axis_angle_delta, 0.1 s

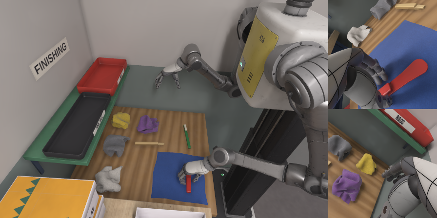R 414 -257 269, 0 0 -100, 100 0 0, 104, tips 9 -10 133, 25 112 135, 7 113 135, -11 113 131. L 272 161 19, 5 14 -99, -100 2 -5, 32, tips 14 -26 135, 25 -74 136, 7 -74 136, -11 -73 131. Base. Camera 395 632 885, 3 -75 -66, -100 -8 4

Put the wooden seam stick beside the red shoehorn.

right position: 0.0 0.0 0.0
left position: 0.0 0.0 0.0; thumb: 0.0 0.0 0.0; index: 0.0 -0.1 -0.1; middle: -0.1 -0.1 -0.1; ring: 0.0 -0.2 0.0
base: 0.0 0.0 0.0
